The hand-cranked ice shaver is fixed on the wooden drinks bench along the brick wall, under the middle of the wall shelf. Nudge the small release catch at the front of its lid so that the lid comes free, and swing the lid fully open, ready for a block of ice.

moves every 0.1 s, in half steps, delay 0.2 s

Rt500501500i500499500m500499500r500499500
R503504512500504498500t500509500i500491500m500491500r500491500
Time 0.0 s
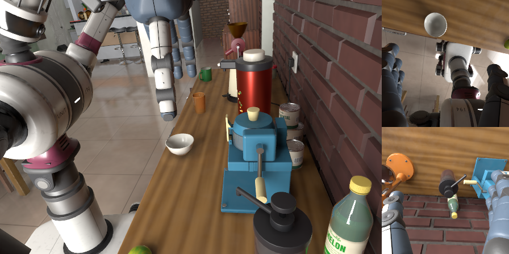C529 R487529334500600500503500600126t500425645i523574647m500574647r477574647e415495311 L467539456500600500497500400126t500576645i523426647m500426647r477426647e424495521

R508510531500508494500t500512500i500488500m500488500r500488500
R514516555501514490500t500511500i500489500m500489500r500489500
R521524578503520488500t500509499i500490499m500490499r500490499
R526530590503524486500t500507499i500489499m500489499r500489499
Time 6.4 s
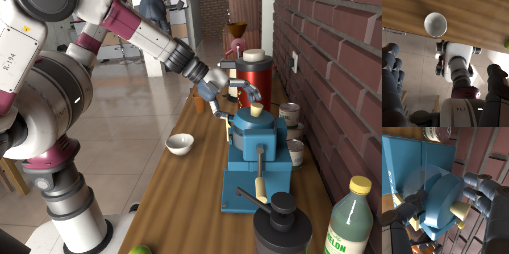C529 R524579414571570493570430512055t500462645i523535647m500535647r477548647e432493378 L467539456500600500497500400126t500576645i523426647m500426647r477426647e424495521

R513442487502484494500t500505500e487480453
R519442481502484496500t500506500
R523444480502484498500t500506499
R528446478506488500500t500507499
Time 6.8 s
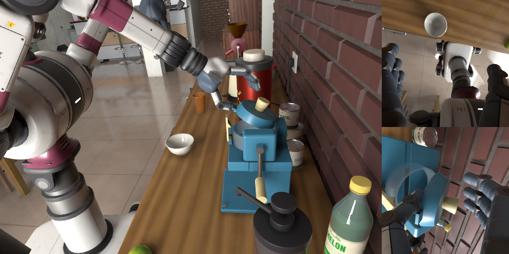C529 R526570414576565502564425517058t500459645i523535647m500535647r477536646e429489371 L467539457500600500497500400126t500576645i523426647m500426647r477426647e424495521

R532448478510490501500
R536452476512492501500t500507499
R540456475512494501500t500507499
R544462475t500508499
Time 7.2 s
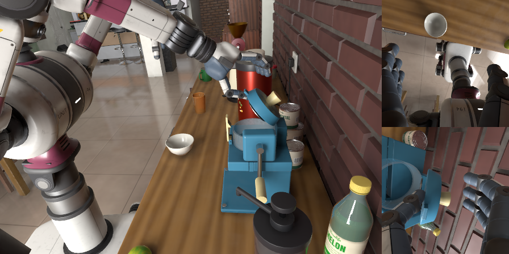C529 R532559410575565514562424519057t500460645i523535647m500535647r477536646e430488359 L467539456500600500497500400126t500576645i523426647m500426647r477426647e424495521

R548466477502498498500t500508499
R552470480t500508499
R552476478500500496500t500508499
R543484481
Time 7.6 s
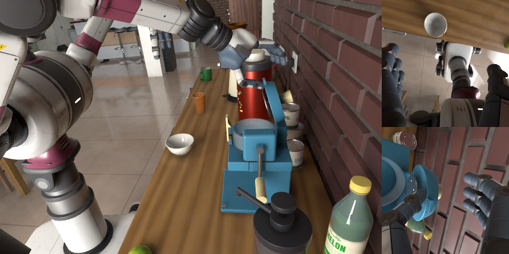C529 R541552406575564519561423517056t500462645i523535647m500535647r477536646e435493350 L467539456500600500497500400126t500576645i523426647m500426647r477426647e424495521

R535490486500500496500
R527494490
R519494491
R510496495
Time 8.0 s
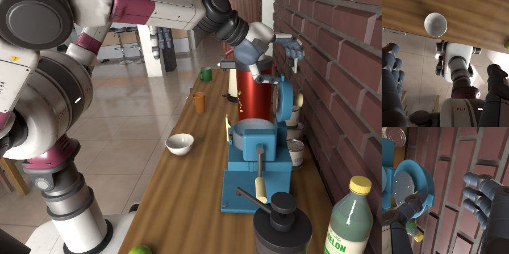C529 R550549404576562519560422516054t500463645i523535647m500535647r477536646e440498349 L467539456500600500497500400126t500576645i523426647m500426647r477426647e424495521

hold
R508500495
Rt500508499
R504498494t500503499i500506500m500506500r500505500
R488496493t500493500i500514500m500514500r500514500
R467490492t500483500i500522500m500522500r500522500
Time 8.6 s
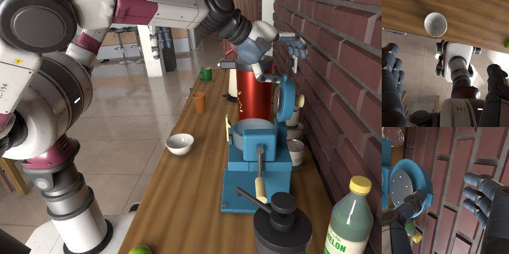C529 R550549403576562519560422516056t500462645i523535647m500535647r477536646e441500349 L467539456500600500497500400126t500576645i523426647m500426647r477426647e424495521

R436480492t500469500i500526500m500526500r500522500
R412472490t500466500i500524501m500524501r500527500
R401472489i500515500m500515500e419440476
R397474487t500487499i500509500m500509500e418446474
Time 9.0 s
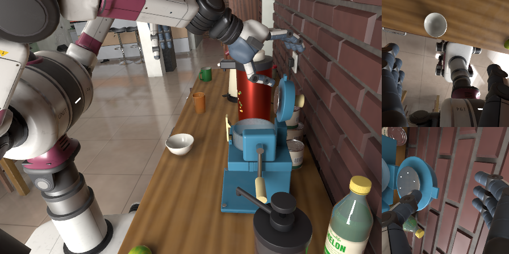C529 R544546402576562519559421516088t500449646i523555647m500555647r477554647e435493347 L467539456500600500497500400126t500576645i523426647m500426647r477426647e424495521

R399478487t500495499i500505499m500505499e420454474
R407480489e432470465
R426486493e457490459
R450492495e477502460
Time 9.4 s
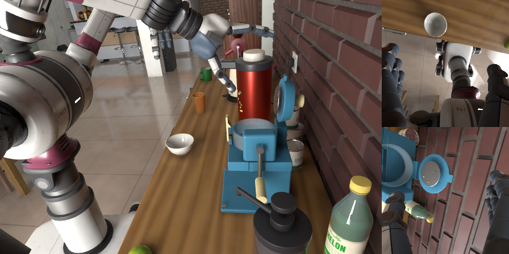C529 R522541399577561519559421516126t500426645i523572647m500572647r477574647e417481342 L467539456500600500497500400126t500576645i523426647m500426647r477426647e424495521

R476496496e492504475
Re501502490
hold
hold
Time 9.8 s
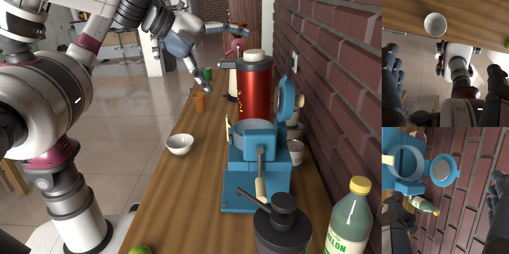C529 R511539398577562519559421516126t500424645i523574647m500573647r477574647e410480335 L467539456500600500497500400126t500576645i523426647m500426647r477426647e424495521

hold
hold
hold
hold
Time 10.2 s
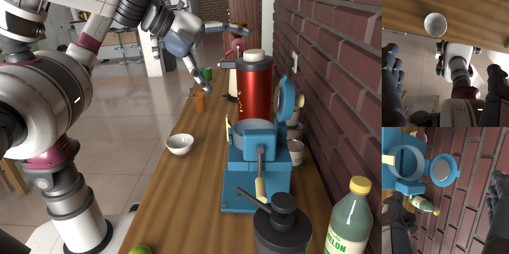C529 R511539398576562519560421516126t500424645i523574647m500574647r477574647e410480335 L467539456500600500497500400126t500576645i523426647m500426647r477426647e424495521

hold
hold
hold
hold
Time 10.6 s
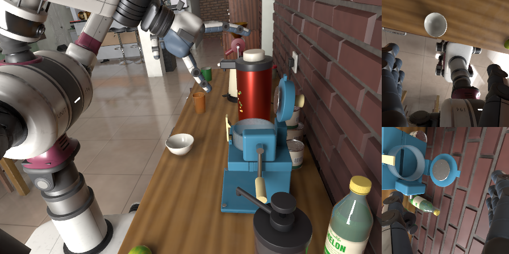C529 R511538398576562519560421516126t500424645i523574647m500574647r477574647e410480335 L467539456500600500497500400126t500576645i523426647m500426647r477426647e424495521

hold
hold
hold
hold
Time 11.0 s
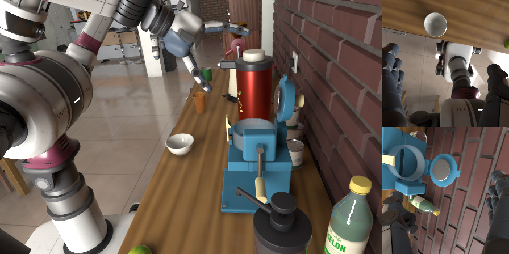C529 R511538398576562519560421516126t500424645i523574647m500574647r477574647e410480335 L467539456500600500497500400126t500576645i523426647m500426647r477426647e424495521

done
